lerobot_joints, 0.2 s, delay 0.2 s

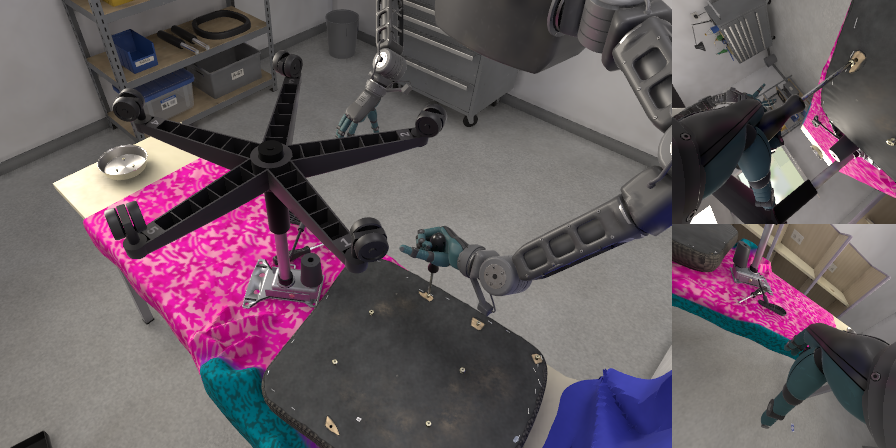R joints -66 56 -13 134 -37 -42 83, 161 -281 136, 0 0 -100, 100 0 0, 96, tips 15 -12 123, 21 106 124, 4 106 125, -13 107 122. L joints 79 62 -136 99 -162 -44 116, 413 186 232, 67 -71 -21, 74 63 23, 24, tips -23 5 113, 20 -34 73, 5 -33 71, -9 -28 66. Torso joints 537. Base. Camera 940 666 1023, -41 -57 -71, -81 59 0
{"right_j1.pos": -65.6, "right_j2.pos": 56.4, "right_j3.pos": -13.3, "right_j4.pos": 133.6, "right_j5.pos": -37.1, "right_j6.pos": -42.4, "right_j7.pos": 83.2, "right_grip.pos": 100, "right_thumb_x.pos": 15.0, "right_thumb_y.pos": -12.1, "right_thumb_z.pos": 123.0, "right_index_x.pos": 21.1, "right_index_y.pos": 105.7, "right_index_z.pos": 124.2, "right_middle_x.pos": 4.0, "right_middle_y.pos": 106.4, "right_middle_z.pos": 125.3, "right_ring_x.pos": -12.5, "right_ring_y.pos": 106.7, "right_ring_z.pos": 121.6, "left_j1.pos": 79.1, "left_j2.pos": 61.7, "left_j3.pos": -135.6, "left_j4.pos": 98.9, "left_j5.pos": -162.0, "left_j6.pos": -44.4, "left_j7.pos": 116.4, "left_grip.pos": 25, "left_thumb_x.pos": -23.3, "left_thumb_y.pos": 5.3, "left_thumb_z.pos": 113.2, "left_index_x.pos": 19.9, "left_index_y.pos": -34.5, "left_index_z.pos": 73.2, "left_middle_x.pos": 5.2, "left_middle_y.pos": -33.2, "left_middle_z.pos": 70.9, "left_ring_x.pos": -8.8, "left_ring_y.pos": -27.7, "left_ring_z.pos": 66.3, "t1.pos": 537.4, "forward.pos": 0.0, "left.pos": 0.0, "turn_left.pos": 0.0}

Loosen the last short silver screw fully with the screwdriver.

{"right_j1.pos": -65.6, "right_j2.pos": 56.4, "right_j3.pos": -13.3, "right_j4.pos": 133.6, "right_j5.pos": -37.1, "right_j6.pos": -42.4, "right_j7.pos": 83.2, "right_grip.pos": 100, "right_thumb_x.pos": 14.9, "right_thumb_y.pos": -12.0, "right_thumb_z.pos": 123.1, "right_index_x.pos": 21.1, "right_index_y.pos": 105.6, "right_index_z.pos": 124.3, "right_middle_x.pos": 3.9, "right_middle_y.pos": 106.3, "right_middle_z.pos": 125.3, "right_ring_x.pos": -12.6, "right_ring_y.pos": 106.7, "right_ring_z.pos": 121.6, "left_j1.pos": 62.5, "left_j2.pos": 70.8, "left_j3.pos": -119.7, "left_j4.pos": 108.5, "left_j5.pos": -134.5, "left_j6.pos": -29.9, "left_j7.pos": 92.6, "left_grip.pos": 26, "left_thumb_x.pos": -23.6, "left_thumb_y.pos": 5.6, "left_thumb_z.pos": 113.3, "left_index_x.pos": 20.0, "left_index_y.pos": -34.7, "left_index_z.pos": 73.0, "left_middle_x.pos": 5.1, "left_middle_y.pos": -34.2, "left_middle_z.pos": 67.7, "left_ring_x.pos": -8.9, "left_ring_y.pos": -27.8, "left_ring_z.pos": 61.3, "t1.pos": 537.3, "forward.pos": 0.1, "left.pos": -0.1, "turn_left.pos": 0.0}
